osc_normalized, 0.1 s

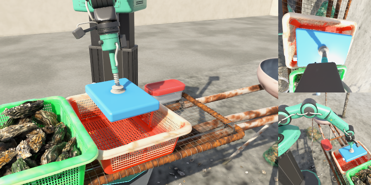R 565 322 159, 13 19 -97, 49 84 23, 0. Camera 1137 578 449, -86 -29 -42, -32 95 0

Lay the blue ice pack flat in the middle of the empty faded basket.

[-0.001, 0.002, -0.072, 0.000, 0.000, 0.000, 1.00]
